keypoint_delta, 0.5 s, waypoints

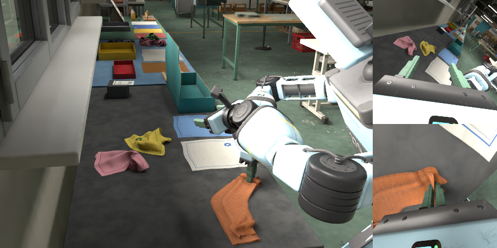R 236 695 1145, -3 100 -2, 61 4 79, 6. L 73 415 1029, -43 31 84, 80 -31 52, 75. Base. Camera 710, 1 40 92, 100 -2 0

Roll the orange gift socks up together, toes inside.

R500503500503500505498500498 L501479502547464504517408546 B500500500
